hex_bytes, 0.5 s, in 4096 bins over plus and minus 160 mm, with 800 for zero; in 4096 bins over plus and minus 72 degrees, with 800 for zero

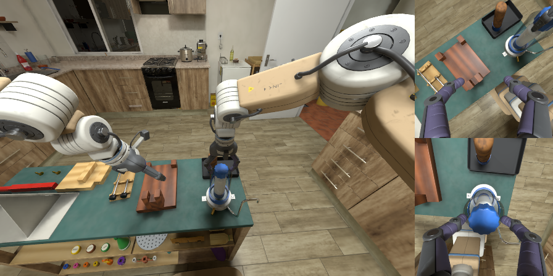R 54 432 331, 1 100 0, 99 -1 12, 63, tips 0 -40 146, 0 40 146. L -182 376 279, 19 92 34, 87 0 -49, 74, tips 0 46 146, 0 -45 146. Base. Camera 652, 0 64 77, 100 0 0

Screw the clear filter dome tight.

8037FD7F88008007898AF80083F7FF8007BB80C800800800800800800698800800800800800800800800800
